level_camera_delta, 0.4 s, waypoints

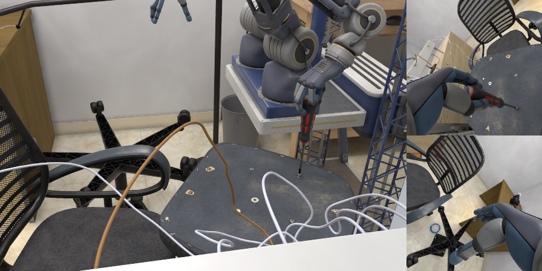R -89 337 1220, 0 100 0, -98 0 -18, 81, tips 13 -10 103, 18 89 104, 3 90 105, -11 90 102. L 239 435 854, -4 100 -3, 88 5 48, 21, tips 13 -21 104, 21 -52 105, 7 -55 105, -8 -36 47. Camera 1289, 0 51 86, 100 -1 0

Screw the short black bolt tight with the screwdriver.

R500500500500500500500 L502501503500604500485t500478493i499502499m498517492r500500500
